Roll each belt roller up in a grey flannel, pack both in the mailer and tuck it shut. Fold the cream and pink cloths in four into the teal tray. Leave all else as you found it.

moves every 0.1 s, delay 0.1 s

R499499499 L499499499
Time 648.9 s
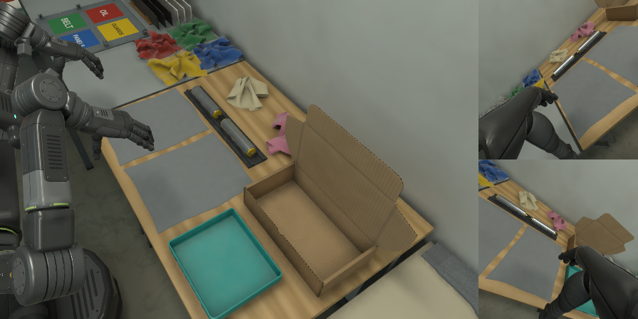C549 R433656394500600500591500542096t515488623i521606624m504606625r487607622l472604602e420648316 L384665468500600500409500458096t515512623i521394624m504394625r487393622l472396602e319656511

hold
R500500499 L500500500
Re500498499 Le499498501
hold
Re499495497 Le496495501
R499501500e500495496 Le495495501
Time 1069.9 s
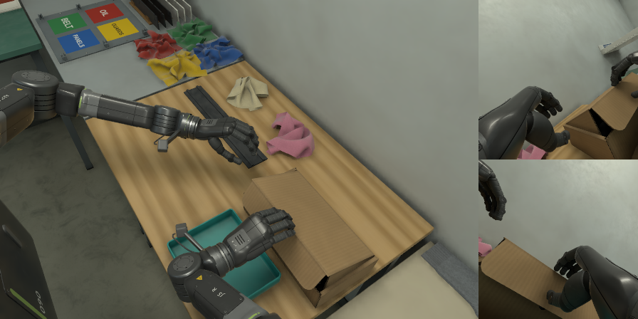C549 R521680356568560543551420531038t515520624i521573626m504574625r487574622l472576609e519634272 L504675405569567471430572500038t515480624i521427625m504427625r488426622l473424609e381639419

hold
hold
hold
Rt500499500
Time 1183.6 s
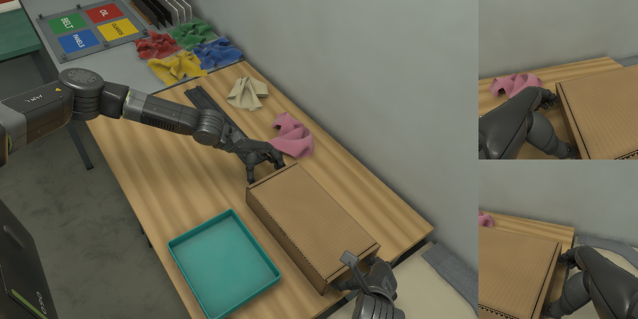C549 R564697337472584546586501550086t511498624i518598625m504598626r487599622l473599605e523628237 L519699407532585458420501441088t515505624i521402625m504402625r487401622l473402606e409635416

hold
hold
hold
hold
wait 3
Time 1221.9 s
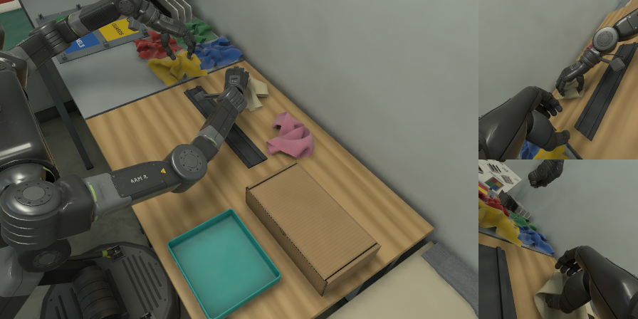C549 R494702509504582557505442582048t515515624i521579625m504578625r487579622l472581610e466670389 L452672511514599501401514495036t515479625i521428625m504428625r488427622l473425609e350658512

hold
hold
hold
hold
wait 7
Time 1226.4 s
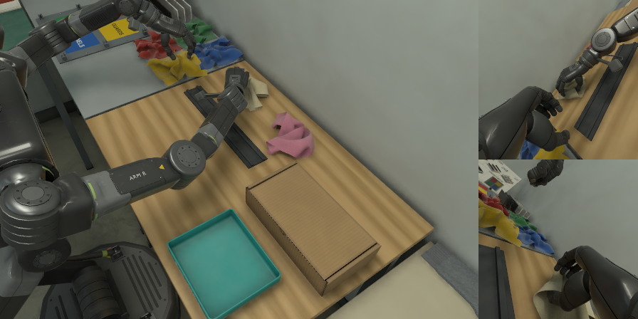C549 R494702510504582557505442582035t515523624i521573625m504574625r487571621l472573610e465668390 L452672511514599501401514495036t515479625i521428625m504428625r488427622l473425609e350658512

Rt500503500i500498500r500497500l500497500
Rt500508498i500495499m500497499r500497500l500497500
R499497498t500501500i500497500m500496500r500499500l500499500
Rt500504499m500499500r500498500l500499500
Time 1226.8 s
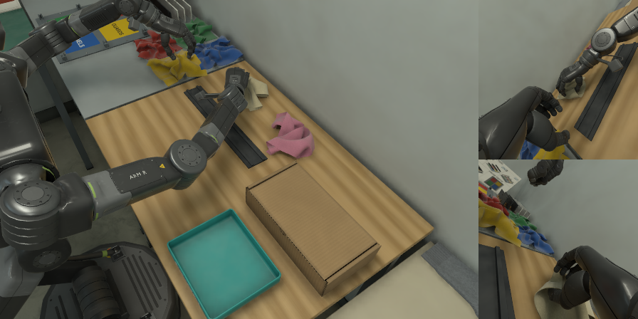C549 R495702510504582557505442582026t515529623i521568625m504571624r487568621l472570610e466668390 L452672511514599501401514495036t515479625i521428625m504428625r488427622l473425609e350658512

Rt501508498i500497499m500499500l500498500
Rt501517495i500492498m500497499r500497500
R499498497t501516495i500491498m500496499e502496500
Rt502516494i500490498m500494499l500498500e503495499
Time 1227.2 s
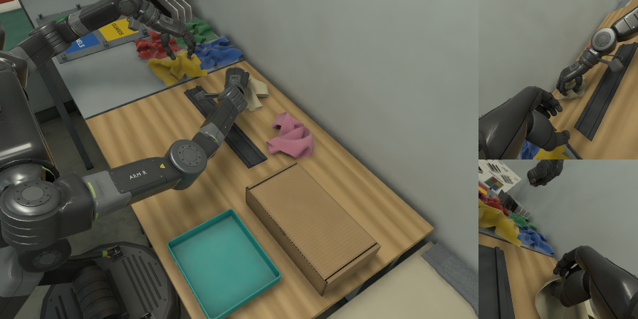C549 R494702510504582557505443582008t516542620i521562623m504568624r487566621l472568610e467667390 L452672511514599501401514495036t515479625i521428625m504428625r488427622l473425609e350658512

R500498496t501511496i500493498m500495499r500498500l500498500
Rt501509497i500494498m500495499r500497500l500497500
R500498497r500497500l500497500
R499498496t501507498i500493498m500496500r500496500l500496500
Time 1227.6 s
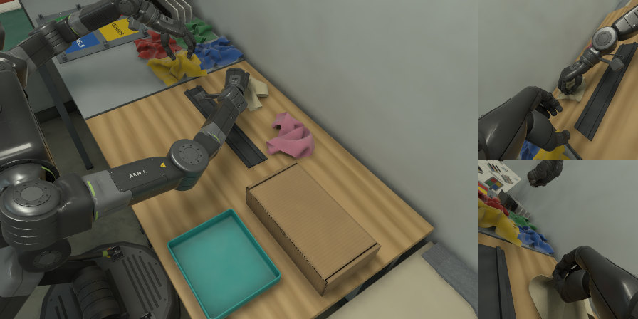C549 R495702509504582557505442582000t517550617i521558623m504562623r487563622l472565610e468666389 L452672511514599501401514495036t515479625i521428625m504428625r488427622l473425609e350658512

Ri499492498
R500499496t501508497i499491498m500497500r500497500l500497500
R499499496t501508497i499490497m500497500r500497500l500497500
R499499496t499486506i500503501m500502502r500498500l500497500e504496498
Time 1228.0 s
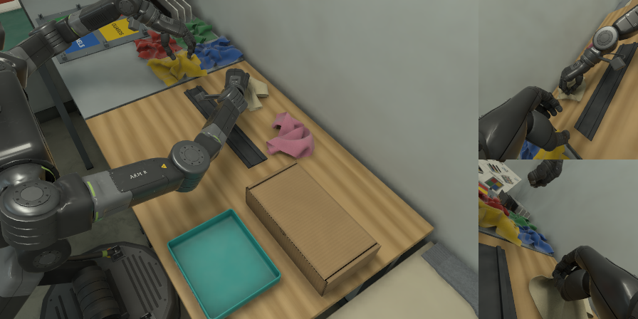C549 R495702508504582557505442582000t516551618i521558624m504558623r487559622l472561610e469666387 L452672511514599501401514495036t515479625i521428625m504428625r488427622l473425609e350658512

R499498496t499486506i500499501m500499502r500498500e503496498
Rm500498502
hold
R499499498t501506498i500498499m500499499r500497500l500497500
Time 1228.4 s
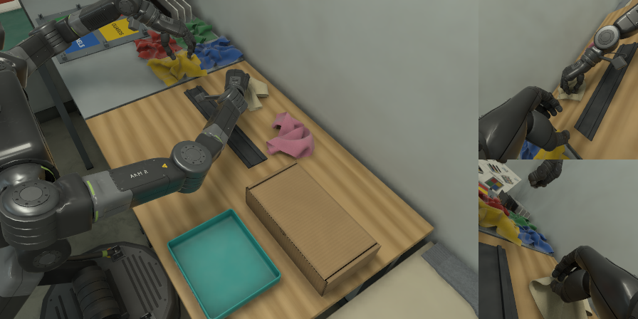C549 R495702507504582557505442582005t515538624i521558625m504557626r487557622l472559610e470665387 L452672511514599501401514495036t515479625i521428625m504428625r488427622l473425609e350658512

Rt502516495i500493498m500497498r500496500
Rt503525490i500489496m500495497
Rt503522490i500489496
Ri499488495m500496498l501499500
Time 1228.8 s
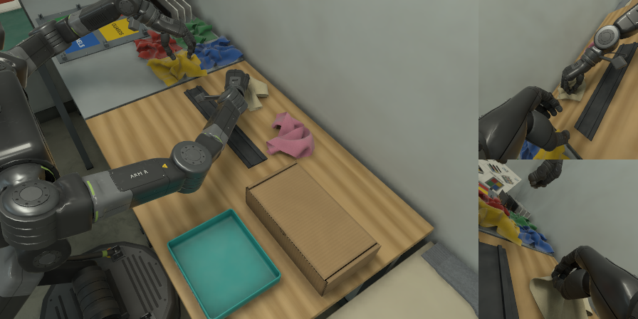C549 R495702507504582557505442582000t515549621i521556625m504554623r487553622l472556610e470665386 L452672511514599501401514495036t515479625i521428625m504428625r488427622l473425609e350658512

Rr500499500l501498500
Rm501496499
Ri499487495
hold
Rt503517491m500496498r500499500
Ri499486494
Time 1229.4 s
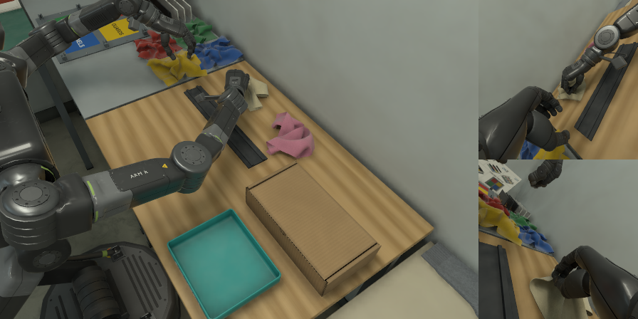C549 R495702507504582557505442582000t515550620i520557625m504553624r487552622l473554610e470665386 L452672511514599501401514495036t515479625i521428625m504428625r488427622l473425609e350658512

hold
hold
hold
hold
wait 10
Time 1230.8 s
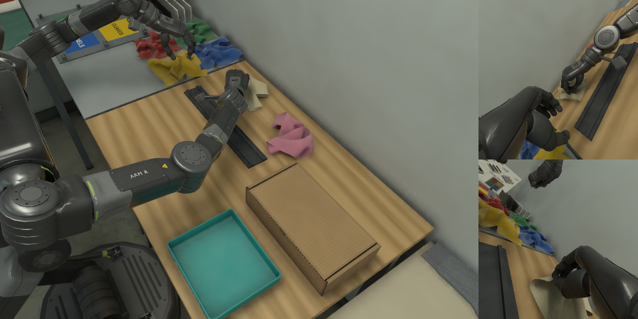C549 R495702507504582557505442582000t515550620i520557625m504553624r487552622l473554610e470665386 L452672511514599501401514495036t515479625i521428625m504428625r488427622l473425609e350658512

hold
hold
hold
hold
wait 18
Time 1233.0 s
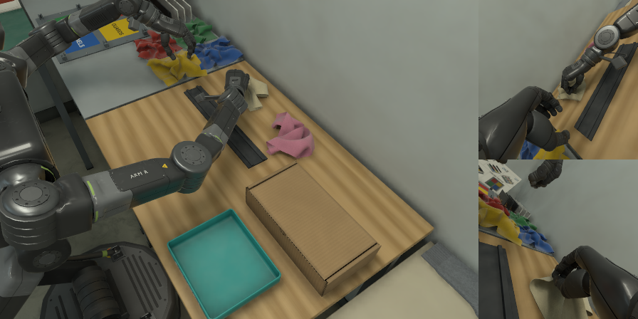C549 R495702507504582557505442582000t515550620i520557625m504553624r487552622l473554610e470665386 L452672511514599501401514495036t515479625i521428625m504428625r488427622l473425609e350658512

hold
hold
hold
hold
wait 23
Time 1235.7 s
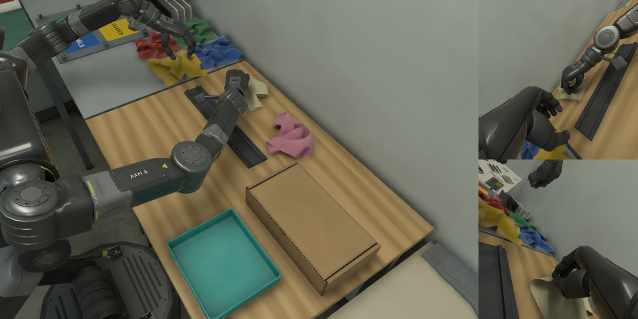C549 R495702507504582557505442582000t515550620i520557625m504553624r487552622l473554610e470665386 L452672511514599501401514495036t515479625i521428625m504428625r488427622l473425609e350658512

hold
hold
hold
hold
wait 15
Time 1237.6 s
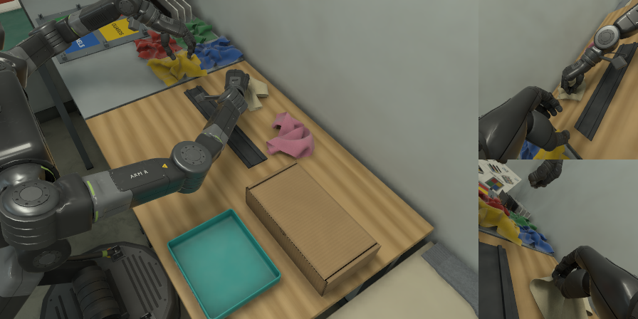C549 R495702507504582557505442582000t515550620i520557625m504553624r487552622l473554610e470665386 L452672511514599501401514495036t515479625i521428625m504428625r488427622l473425609e350658512

hold
hold
hold
hold
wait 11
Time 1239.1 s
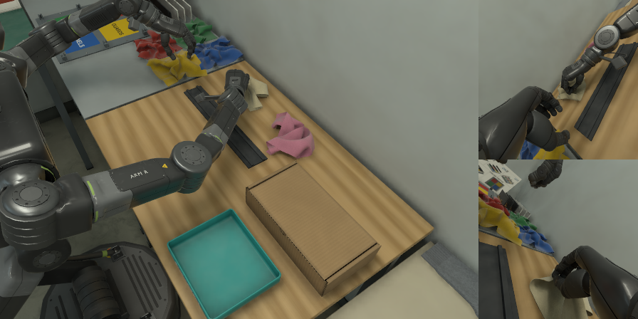C549 R495702507504582557505442582000t515550620i520557625m504553624r487552622l473554610e470665386 L452672511514599501401514495036t515479625i521428625m504428625r488427622l473425609e350658512

hold
hold
hold
hold
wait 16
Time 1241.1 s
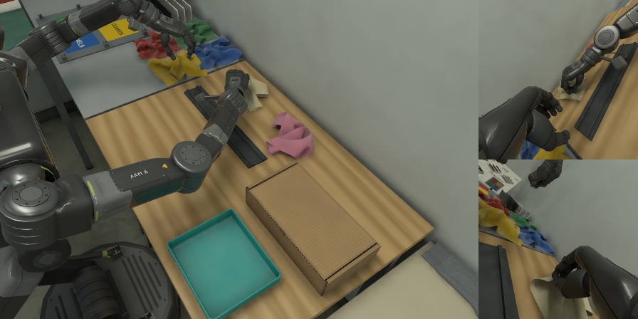C549 R495702507504582557505442582000t515550620i520557625m504553624r487552622l473554610e470665386 L452672511514599501401514495036t515479625i521428625m504428625r488427622l473425609e350658512

hold
hold
hold
hold
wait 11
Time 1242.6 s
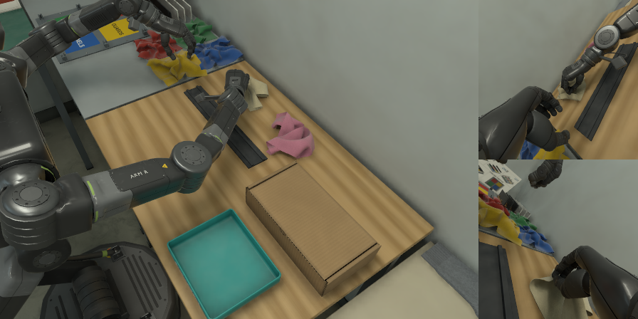C549 R495702507504582557505442582000t515550620i520557625m504553624r487552622l473554610e470665386 L452672511514599501401514495036t515479625i521428625m504428625r488427622l473425609e350658512

hold
hold
hold
hold
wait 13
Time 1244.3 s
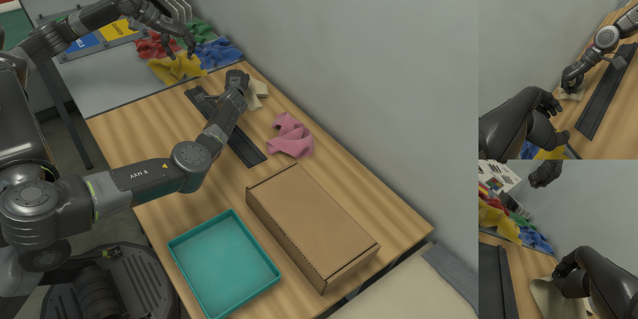C549 R495702507504582557505442582000t515550620i520557625m504553624r487552622l473554610e470665386 L452672511514599501401514495036t515479625i521428625m504428625r488427622l473425609e350658512

hold
hold
hold
hold
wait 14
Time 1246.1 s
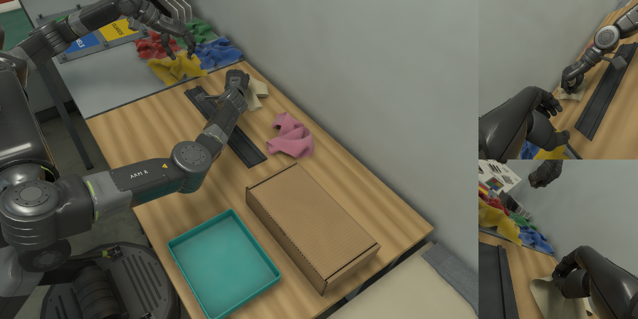C549 R495702507504582557505442582000t515550620i520557625m504553624r487552622l473554610e470665386 L452672511514599501401514495036t515479625i521428625m504428625r488427622l473425609e350658512

hold
hold
hold
hold
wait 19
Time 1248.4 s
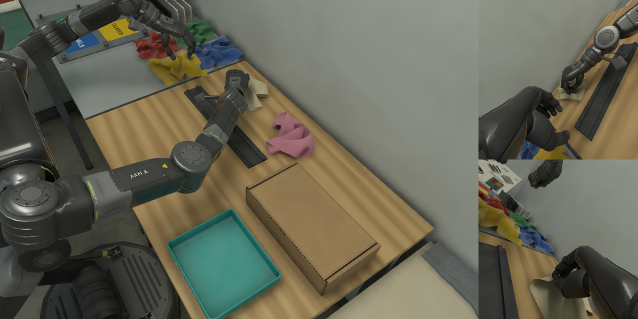C549 R495702507504582557505442582000t515550620i520557625m504553624r487552622l473554610e470665386 L452672511514599501401514495036t515479625i521428625m504428625r488427622l473425609e350658512

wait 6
R499497497499499499500t503516492
R499496497498498498500t502508496i500491496m500499499r500502500l499502500
R498494497498497497500t501494502i500498499m500503501r500506500l500505500
R498493497497497496500t500486504i500502501m500505502r500507500
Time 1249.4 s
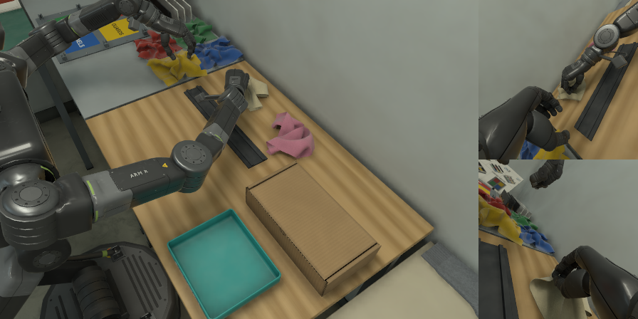C549 R495702507504583556503444583000t515549621i521557625m504554624r487553622l473555610e471664386 L452672511514599501401514495036t515479625i521428625m504428625r488427622l473425609e350658512

R498492496496497495500t500483504i500505501m500508502r500508500l500505499
R498492495496496495500t500490502i500502501m500504501r500503500l500504500
R497492495496495495500t500490500i500506500m500506500r500506500l500507500
R498493496496495494500t500498500i500501500m500501500r500501500l500503500
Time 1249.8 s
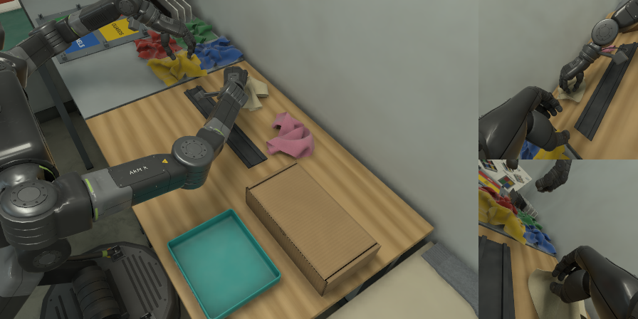C549 R494699506507585552494448586011t515534624i521560626m504560626r487560622l473561609e472660386 L452672511514599501401514495036t515479625i521428625m504428625r488427622l473425609e350658512

R497494497495495494500t500494500i500506500m500506500r500506500l500507500
R497496497495495494500t500498500i500502500m500502500r500502500l500502500
R495497498495495492500t500493500i500507500m500507500r500507500l500507500
R494499498495495490500t500498500i500501500m500501500r500501500l500501500
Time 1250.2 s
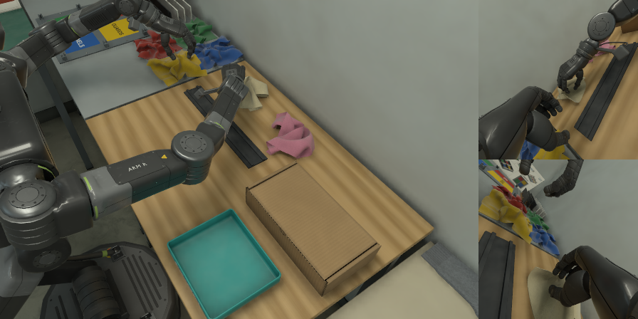C549 R493698505511588546484456588021t515529624i521565626m504565625r487565622l473567609e473656387 L452672511514599501401514495036t515479625i521428625m504428625r488427622l473425609e350658512

R492499499494494489500t500494500i500506500m500506500r500506500l500506500
R492501500494493488500t500499500i500501500m500501500r500502500l500501500
R491501501494493487500t500493500i500507500m500507500r500507500l500507500
R492503501495494488500t500498500i500501500m500501500r500501500l500501500
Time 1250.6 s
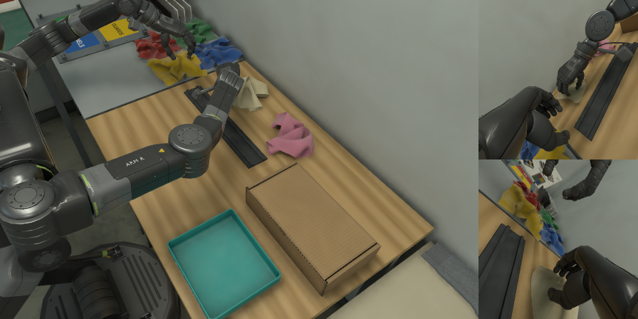C549 R490698505522589541469467589030t515524624i521569626m504570625r487570622l473572609e471653390 L452672511514599501401514495036t515479625i521428625m504428625r488427622l473425609e350658512

R493503501496495491500t500493500i500506500m500506500r500506500l500506500
R494503501497496494500t500499500i500501500m500501500r500501500l500501500
R496503502t500496500i500505500m500505500r500505500l500505500
R497504503t501499500i500501500m500501500r500501500l500501500
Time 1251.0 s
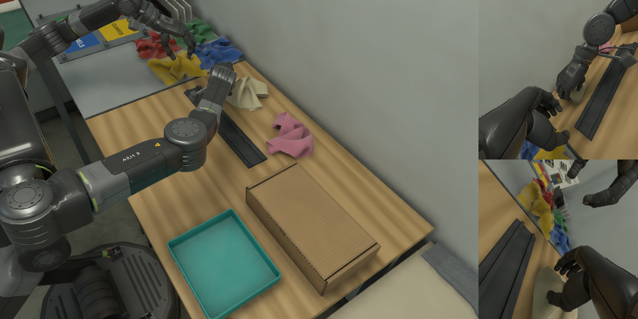C549 R488700506530588537460476588040t514519624i521574626m504574626r487575622l473577609e469652392 L452672511514599501401514495036t515479625i521428625m504428625r488427622l473425609e350658512

R497505504500500499500t501498500i500502500m500502500r500502500l500502500
R498505504
R498504503t500499500
R498503502
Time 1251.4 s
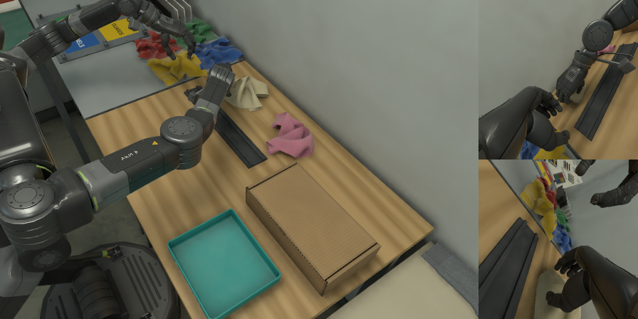C549 R488703508531587537459477588044t515518624i521576626m504576626r487577622l473579610e466654395 L452672511514599501401514495036t515479625i521428625m504428625r488427622l473425609e350658512

hold
R499499499
hold
hold
hold
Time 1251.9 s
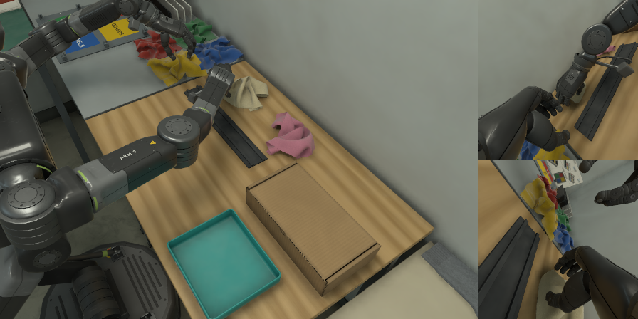C549 R487704509531587537459477588044t515517624i521576626m504577626r487577622l473579610e465654396 L452672511514599501401514495036t515479625i521428625m504428625r488427622l473425609e350658512

hold
hold
hold
hold
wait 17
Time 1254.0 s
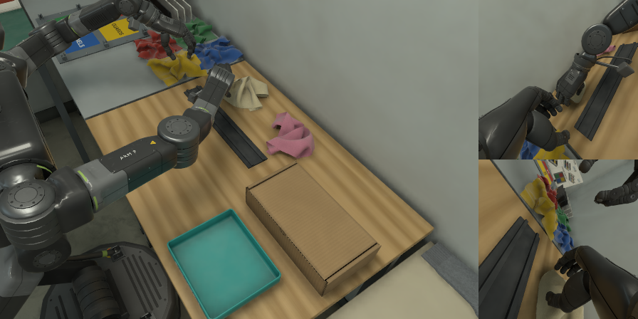C549 R487704509531587537459477588044t515517624i521576626m504577626r487577622l473579610e465654396 L452672511514599501401514495036t515479625i521428625m504428625r488427622l473425609e350658512

hold
hold
hold
hold
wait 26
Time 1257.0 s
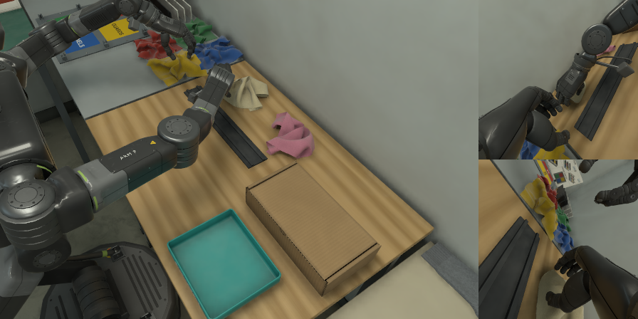C549 R487704509531587537459477588044t515517624i521576626m504577626r487577622l473579610e465654396 L452672511514599501401514495036t515479625i521428625m504428625r488427622l473425609e350658512

hold
hold
hold
hold
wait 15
